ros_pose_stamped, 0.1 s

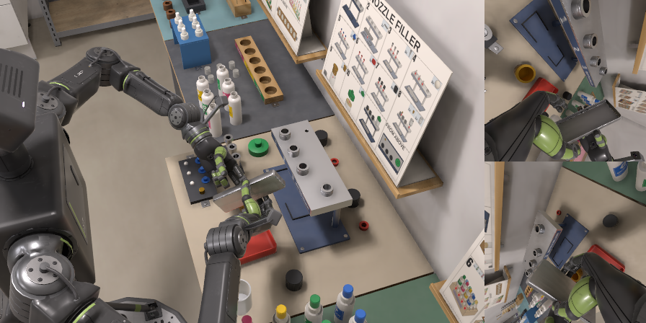R 473 -5 215, 22 97 -5, 49 -15 -86, 51, tips 15 11 124, 24 77 125, 6 77 125, -10 43 56, -22 42 51. L 439 58 198, 4 -99 13, -49 9 87, 72, tips 15 -3 124, 23 -90 126, 6 -90 125, -10 -40 66, -21 -39 59. Base. Camera 287 -735 1151, 15 66 -74, 96 -27 -5
right_pose: {position: {x: 0.4735, y: -0.0053, z: 0.2153}, orientation: {x: -0.714, y: -0.116, z: -0.257, w: 0.641}}
right_gripper: {position: 0.0506}
right_thumb: {thumb_x: 0.0148, thumb_y: 0.0111, thumb_z: 0.1243}
right_index: {index_x: 0.0240, index_y: 0.0767, index_z: 0.1252}
right_middle: {middle_x: 0.0063, middle_y: 0.0767, middle_z: 0.1254}
right_ring: {ring_x: -0.0101, ring_y: 0.0432, ring_z: 0.0555}
right_little: {little_x: -0.0221, little_y: 0.0416, little_z: 0.0506}
left_pose: {position: {x: 0.4390, y: 0.0580, z: 0.1983}, orientation: {x: 0.643, y: -0.153, z: 0.206, w: 0.722}}
left_gripper: {position: 0.0718}
left_thumb: {thumb_x: 0.0148, thumb_y: -0.0031, thumb_z: 0.1244}
left_index: {index_x: 0.0234, index_y: -0.0900, index_z: 0.1257}
left_middle: {middle_x: 0.0060, middle_y: -0.0898, middle_z: 0.1250}
left_ring: {ring_x: -0.0098, ring_y: -0.0401, ring_z: 0.0662}
left_little: {little_x: -0.0214, little_y: -0.0389, little_z: 0.0594}
base: {forward: 0.0000, left: 0.0000, turn_left: 0.000}

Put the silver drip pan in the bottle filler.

right_pose: {position: {x: 0.4733, y: -0.0050, z: 0.2153}, orientation: {x: -0.714, y: -0.116, z: -0.257, w: 0.641}}
right_gripper: {position: 0.0360}
right_thumb: {thumb_x: 0.0159, thumb_y: 0.0329, thumb_z: 0.1213}
right_index: {index_x: 0.0228, index_y: 0.0652, index_z: 0.1235}
right_middle: {middle_x: 0.0060, middle_y: 0.0666, middle_z: 0.1230}
right_ring: {ring_x: -0.0102, ring_y: 0.0435, ring_z: 0.0554}
right_little: {little_x: -0.0217, little_y: 0.0415, little_z: 0.0505}
left_pose: {position: {x: 0.4383, y: 0.0573, z: 0.1982}, orientation: {x: 0.643, y: -0.153, z: 0.205, w: 0.722}}
left_thumb: {thumb_x: 0.0149, thumb_y: -0.0037, thumb_z: 0.1244}
left_middle: {middle_x: 0.0060, middle_y: -0.0897, middle_z: 0.1249}
left_ring: {ring_x: -0.0099, ring_y: -0.0402, ring_z: 0.0655}
left_little: {little_x: -0.0209, little_y: -0.0389, little_z: 0.0593}
base: {forward: 0.0000, left: 0.0001, turn_left: 0.000}
